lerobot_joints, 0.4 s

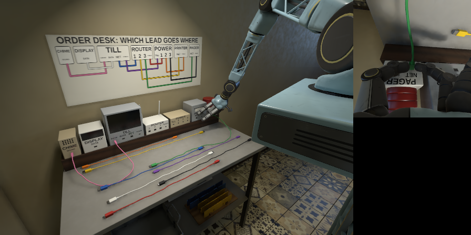R joints 49 65 13 97 -62 -7 -64, 711 -425 896, 48 -4 -88, 14 99 3, 10, tips 0 -18 157, 30 131 151, 0 16 160, -30 126 155. Torso joints 734. Base. Camera 67 530 1366, 68 -62 -40, -68 -73 -2
{"j1.pos": 48.8, "j2.pos": 64.6, "j3.pos": 13.4, "j4.pos": 96.7, "j5.pos": -61.9, "j6.pos": -6.9, "j7.pos": -63.7, "grip.pos": 7, "thumb_x.pos": 0.0, "thumb_y.pos": -18.0, "thumb_z.pos": 157.0, "index_x.pos": 30.3, "index_y.pos": 130.8, "index_z.pos": 150.9, "middle_x.pos": 0.0, "middle_y.pos": 15.6, "middle_z.pos": 159.9, "ring_x.pos": -30.3, "ring_y.pos": 126.5, "ring_z.pos": 154.5, "t1.pos": 733.7, "forward.pos": 0.0, "left.pos": 0.0, "turn_left.pos": 0.0}

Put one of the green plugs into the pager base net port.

{"j1.pos": 47.9, "j2.pos": 61.0, "j3.pos": 10.5, "j4.pos": 101.6, "j5.pos": -59.9, "j6.pos": -9.9, "j7.pos": -64.1, "grip.pos": 7, "thumb_x.pos": 0.0, "thumb_y.pos": -19.0, "thumb_z.pos": 157.0, "index_x.pos": 30.3, "index_y.pos": 130.1, "index_z.pos": 151.6, "middle_x.pos": 0.0, "middle_y.pos": 15.4, "middle_z.pos": 159.5, "ring_x.pos": -30.3, "ring_y.pos": 126.5, "ring_z.pos": 155.7, "t1.pos": 733.8, "forward.pos": -0.1, "left.pos": 0.0, "turn_left.pos": 0.0}
